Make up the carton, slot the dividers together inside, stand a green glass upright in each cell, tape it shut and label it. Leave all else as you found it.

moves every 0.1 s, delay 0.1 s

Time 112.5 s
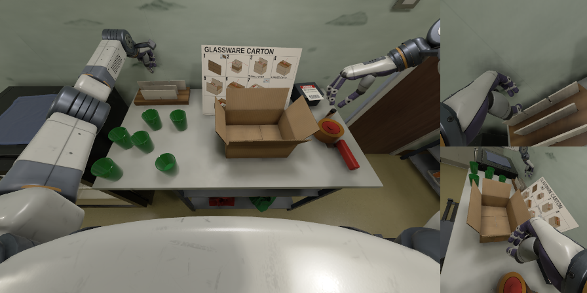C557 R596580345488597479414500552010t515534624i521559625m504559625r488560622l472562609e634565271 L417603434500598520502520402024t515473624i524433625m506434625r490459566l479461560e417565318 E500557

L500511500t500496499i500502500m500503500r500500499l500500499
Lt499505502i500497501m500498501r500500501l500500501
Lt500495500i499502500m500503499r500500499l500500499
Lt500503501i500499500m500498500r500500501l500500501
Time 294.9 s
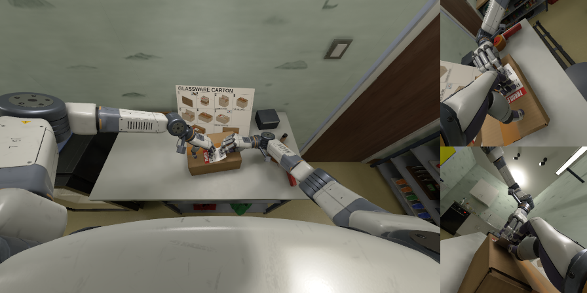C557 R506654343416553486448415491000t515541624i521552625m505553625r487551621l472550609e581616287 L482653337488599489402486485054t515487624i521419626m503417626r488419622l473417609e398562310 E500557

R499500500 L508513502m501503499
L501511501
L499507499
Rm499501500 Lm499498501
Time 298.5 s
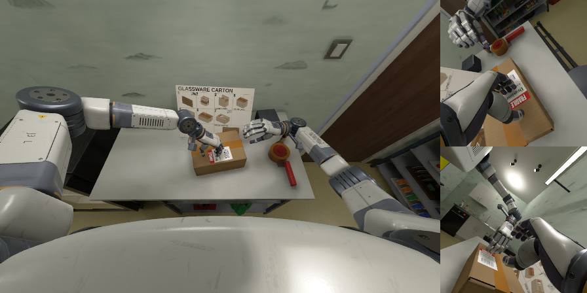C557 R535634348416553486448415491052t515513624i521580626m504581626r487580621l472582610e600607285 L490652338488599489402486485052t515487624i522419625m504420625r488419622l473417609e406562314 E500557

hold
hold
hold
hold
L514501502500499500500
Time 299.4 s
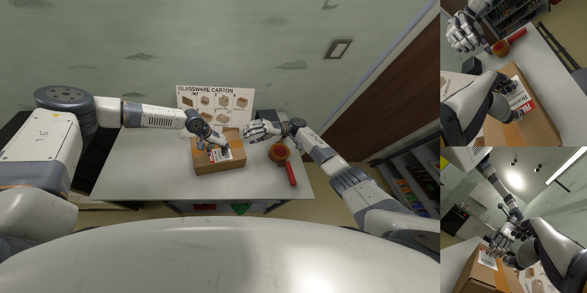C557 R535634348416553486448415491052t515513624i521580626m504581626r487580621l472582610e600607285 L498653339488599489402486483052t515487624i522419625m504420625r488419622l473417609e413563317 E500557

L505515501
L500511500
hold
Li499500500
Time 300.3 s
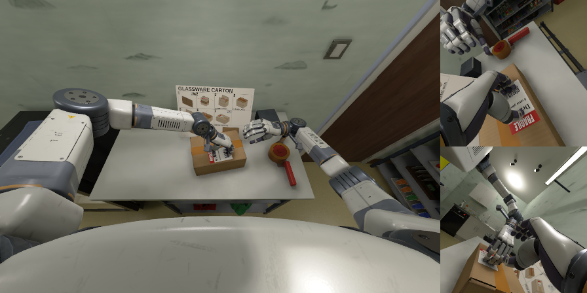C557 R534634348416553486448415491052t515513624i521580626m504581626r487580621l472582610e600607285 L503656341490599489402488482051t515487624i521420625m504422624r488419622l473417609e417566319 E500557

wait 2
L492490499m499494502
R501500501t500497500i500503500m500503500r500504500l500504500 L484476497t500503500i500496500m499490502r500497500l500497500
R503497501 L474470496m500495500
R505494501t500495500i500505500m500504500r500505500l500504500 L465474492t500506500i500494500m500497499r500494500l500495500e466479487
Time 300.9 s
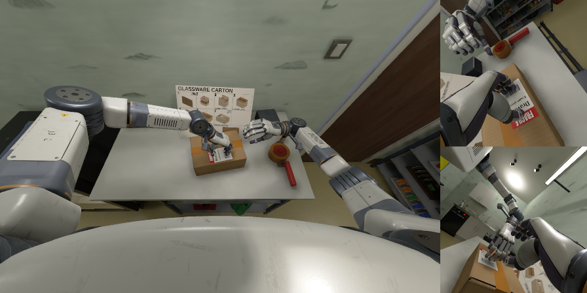C557 R535634348416553486448415491053t515513624i521581626m504581626r487581622l472583610e600607284 L500652340489599489403487482055t515487624i521419625m503416626r488419622l473417609e413563317 E500557

R507492501t500495500i500504500m500504500r500504500l500504499 L458479491r500495500l500498501e461480482
R508492501t500495500i500505500m500505500r500505500l500504499 L454482491t500506500i500495500m500497499r500494500l500495500
R508492501t500495500i500505500m500506500r500505500l500504499 L453484490t500505500i500496500m500496500r500495500l500496499
R508492502t500495500i500506500m500506500r500505500l500504499 L453483491t500505500i500495500m500495500r500495500l500495498
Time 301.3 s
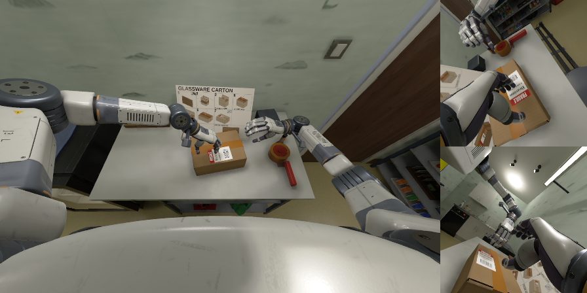C557 R537632348416553486448415491063t515508625i521586626m504586626r487586622l472588609e602606285 L486643337489599489403487482064t515493624i521414625m504413625r488413622l472411609e399555311 E500557

R508492502t500494500i500506500m500506500r500506500l500505498 L453483491t500505500i500495500m500495500r500495500l500494498
R508491502t500494500i500506500m500505500r500506500l500505498 L453484490t500506500i500495500m501495500r500495500l500494498e465489467
R508491501t500494500i500505500m500506500r500506500l500505498 L453484490t500506500i500494500m501495500r500494500l500494497
R508492501t500494500i500506500m500506500r500506500l500506497 L454484491t500505500i500495500m500495500r500495500l500495498
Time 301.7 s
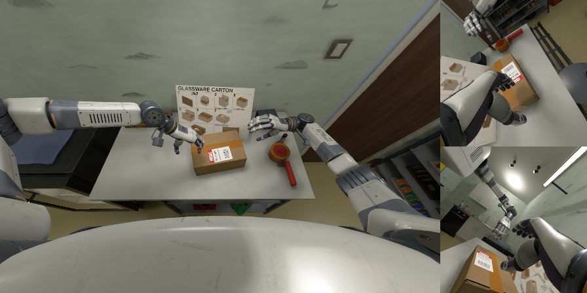C557 R541627349416553486448415491079t515500625i521594626m504594626r487594622l472594607e604604284 L465635333489599489403487482078t515500624i521407625m504406625r488406622l472405607e383551298 E500557

R508492502t500494500i500505500m500506500r500506500l500505498 L454483491t500506500i500494500m500494500r500494500l499494497
R508492502r500504500 L456485491t500504500
L471490494e486495476
L489496498
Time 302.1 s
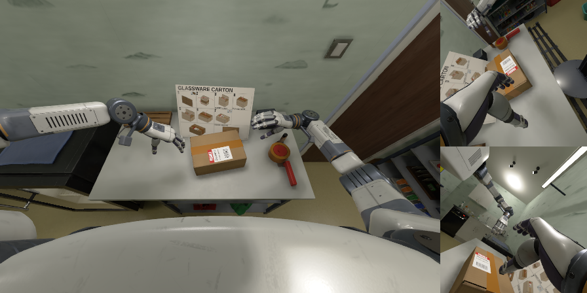C557 R544624349416553486448415491093t515493624i521601626m504601626r487601622l472600605e606603284 L446629329489599489403487482093t515508624i521399625m504399625r488399622l472401605e371549282 E500557

Ll500498499
hold
hold
hold
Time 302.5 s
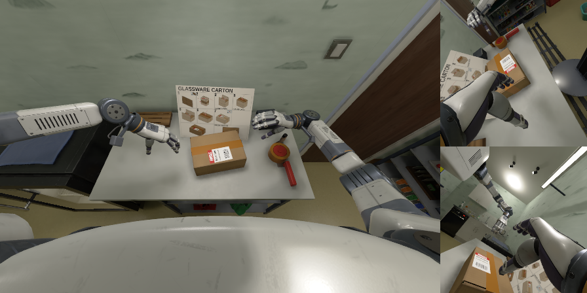C557 R544624349416553486448415491094t515492624i521601626m504601626r487602622l472601604e605603284 L443628328488599489403487482094t515508624i521399625m504399625r488398622l472400605e369549279 E500557

hold
R499499500 L499500500
hold
L500501501
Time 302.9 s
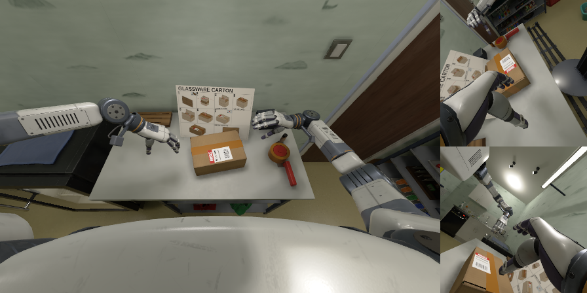C557 R544624350416553486448415491094t515492624i521601626m504601626r487602622l472601604e606603285 L443628328488599489403486482094t515508624i521399625m504399625r488398622l472400605e370549280 E500557

R500500500
hold
hold
hold
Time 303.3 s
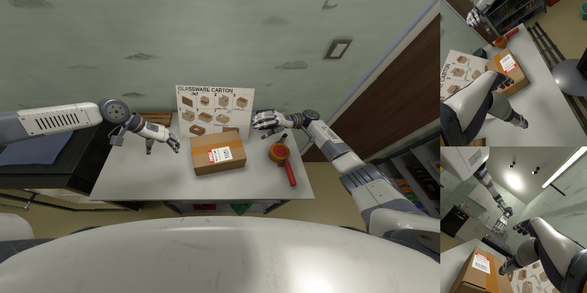C557 R544624349416553486448415491094t515492624i521601626m504601626r487602622l472601604e605603284 L443628329488599489403486482094t515508624i521399625m504399625r488398622l472400605e370549280 E500557

hold
hold
hold
hold
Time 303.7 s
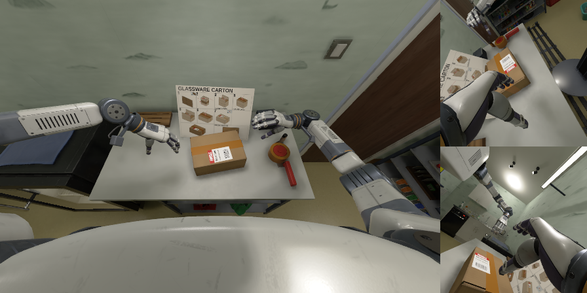C557 R544624349416553486448415491094t515492624i521601626m504601626r487602622l472601604e605603284 L443629329488599489403486482094t515508624i521399625m504399625r488398622l472400605e370549280 E500557

hold
hold
hold
hold
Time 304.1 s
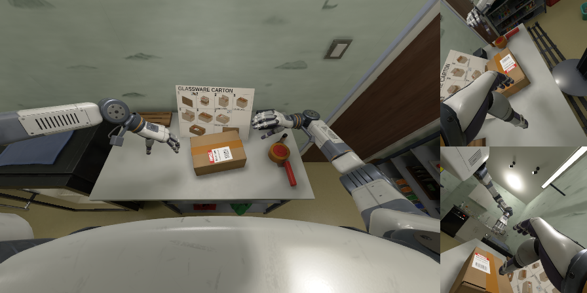C557 R544624349416553486448415491094t515492624i521601626m504601626r487602622l472601604e605603284 L443629329488599489403486482094t515508624i521399625m504399625r488398622l472400605e370549280 E500557

done
